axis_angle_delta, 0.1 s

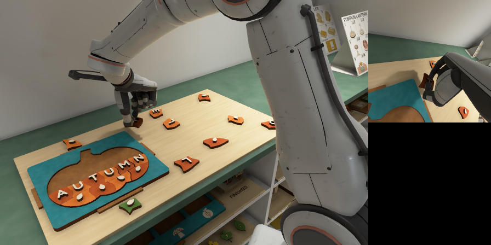R 639 -256 874, 0 -4 -100, 29 -96 4, 4, tips 25 48 155, 26 84 156, 9 62 91, -14 58 81, -30 58 73. Base. Camera 110 336 1313, 43 -75 -50, -87 -49 -3

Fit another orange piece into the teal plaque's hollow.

position: 0.7 3.4 0.0; rotation: 0.23 0.09 0.97 17.0; gripper: 0.0; thumb: 0.1 0.6 -0.2; index: 0.1 -0.5 -0.2; middle: 0.0 0.2 -0.1; ring: 0.0 0.2 -0.1; little: 0.0 0.0 -0.1
base: 0.0 0.0 0.0
